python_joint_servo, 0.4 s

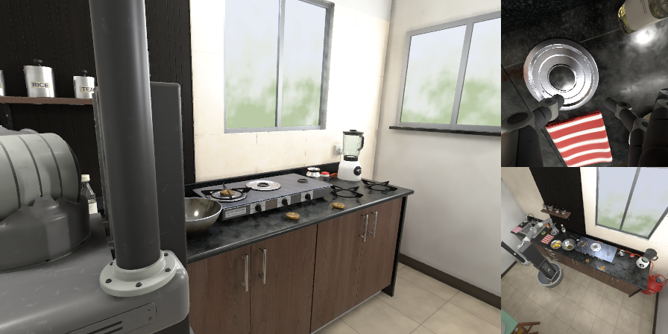R joints 67 85 -69 37 39 98 69, 132 -757 940, -3 1 -100, -94 34 3, 72, tips 0 -49 176, 30 124 158, 0 47 178, -30 124 157. Torso joints 861. Base. Camera -8 487 1346, -54 -82 -21, -84 55 1
arm.servo_j([1.162, 1.491, -1.206, 0.650, 0.680, 1.707, 1.200])
arm.gripper.move(0.072)
arm.move_thumb(0.000, -0.049, 0.176)
arm.move_index(0.030, 0.124, 0.158)
arm.move_middle(0.000, 0.047, 0.178)
arm.move_ring(-0.030, 0.124, 0.157)
torso.move(0.861)
base.move(0.000, 0.000, 0.000)

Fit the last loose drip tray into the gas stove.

arm.servo_j([1.265, 1.590, -1.181, 0.465, 0.706, 1.660, 1.282])
arm.move_thumb(0.000, -0.048, 0.176)
arm.move_index(0.030, 0.125, 0.157)
